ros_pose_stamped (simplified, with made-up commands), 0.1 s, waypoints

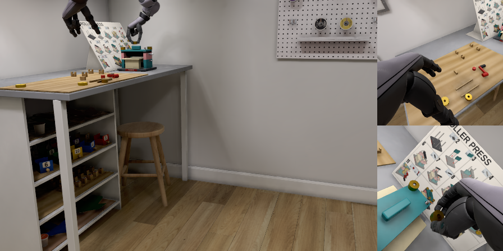R 361 -539 959, -1 -1 -100, 95 32 -1, 19, tips 15 29 124, 22 63 126, 5 63 125, -12 42 56, -27 39 52. L 159 200 1010, -12 -41 -90, -98 22 3, 96, tips 15 10 124, 26 -104 125, 5 -104 126, -11 -40 66, -27 -38 59. Base. Camera -689 1386 998, 34 -91 -24, -94 -35 -1
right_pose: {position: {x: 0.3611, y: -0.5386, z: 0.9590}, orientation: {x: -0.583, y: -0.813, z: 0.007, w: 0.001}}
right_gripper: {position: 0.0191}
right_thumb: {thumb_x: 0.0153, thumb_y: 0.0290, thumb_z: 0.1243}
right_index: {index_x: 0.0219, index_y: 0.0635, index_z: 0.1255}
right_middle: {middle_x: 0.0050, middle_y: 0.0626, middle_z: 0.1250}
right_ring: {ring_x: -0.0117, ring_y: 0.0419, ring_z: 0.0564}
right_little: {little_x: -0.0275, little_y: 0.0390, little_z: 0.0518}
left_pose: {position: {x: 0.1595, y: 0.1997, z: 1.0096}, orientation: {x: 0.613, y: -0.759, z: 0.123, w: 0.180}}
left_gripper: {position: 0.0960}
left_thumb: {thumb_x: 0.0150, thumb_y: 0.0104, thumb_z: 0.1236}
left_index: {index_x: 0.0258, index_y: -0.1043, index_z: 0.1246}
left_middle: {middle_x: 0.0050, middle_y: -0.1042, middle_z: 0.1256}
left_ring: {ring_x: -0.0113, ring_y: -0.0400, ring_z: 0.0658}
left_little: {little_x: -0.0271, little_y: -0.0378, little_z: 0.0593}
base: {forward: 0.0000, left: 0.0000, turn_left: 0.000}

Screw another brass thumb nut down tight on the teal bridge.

right_pose: {position: {x: 0.3673, y: -0.5306, z: 0.9620}, orientation: {x: -0.452, y: -0.892, z: 0.002, w: 0.003}}
right_gripper: {position: 0.0050}
right_thumb: {thumb_x: 0.0170, thumb_y: 0.0438, thumb_z: 0.1202}
right_index: {index_x: 0.0209, index_y: 0.0556, index_z: 0.1234}
right_middle: {middle_x: 0.0050, middle_y: 0.0560, middle_z: 0.1221}
right_ring: {ring_x: -0.0116, ring_y: 0.0423, ring_z: 0.0555}
right_little: {little_x: -0.0273, little_y: 0.0391, little_z: 0.0515}
left_pose: {position: {x: 0.1600, y: 0.1999, z: 1.0097}, orientation: {x: 0.616, y: -0.755, z: 0.130, w: 0.182}}
left_thumb: {thumb_x: 0.0152, thumb_y: 0.0111, thumb_z: 0.1233}
left_index: {index_x: 0.0256, index_y: -0.1055, index_z: 0.1244}
left_middle: {middle_x: 0.0050, middle_y: -0.1035, middle_z: 0.1257}
left_ring: {ring_x: -0.0115, ring_y: -0.0403, ring_z: 0.0653}
left_little: {little_x: -0.0273, little_y: -0.0377, little_z: 0.0594}
base: {forward: -0.0004, left: 0.0002, turn_left: 0.000}
